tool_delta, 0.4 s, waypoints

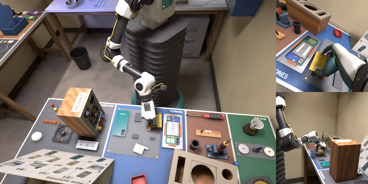R 29 819 397, 28 96 -3, -8 0 -100, 42, tips 15 8 124, 16 85 125, 6 45 63, -10 42 56, -22 42 50. Base. Camera 867, -7 81 59, 100 9 0

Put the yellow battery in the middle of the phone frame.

R581529524499502506485t500512499i501488499m500499501r500500500l501499500 B500500500
